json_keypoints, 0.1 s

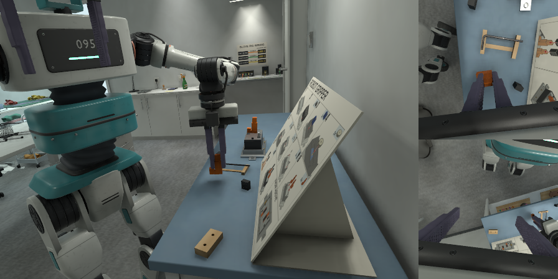R 300 -115 363, 0 0 -100, 0 100 0, 128. L 396 176 56, 0 0 -100, 84 55 0, 19. Base. Camera 811 -336 351, -62 72 -32, 78 62 -10
{"right": {"points": [300.2, -114.7, 482.7, 300.2, -188.6, 362.6, 300.1, -40.6, 362.7]}, "left": {"points": [395.9, 176.9, 176.2, 412.0, 187.1, 56.1, 379.4, 165.9, 56.2]}, "base": [0.0, 0.0, 0.000]}

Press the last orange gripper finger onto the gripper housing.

{"right": {"points": [300.1, -114.9, 482.8, 300.1, -188.8, 362.7, 300.0, -40.8, 362.8]}, "left": {"points": [395.5, 180.6, 225.7, 402.1, 188.0, 105.7, 388.6, 173.3, 105.7]}, "base": [-0.1, 0.0, 0.000]}
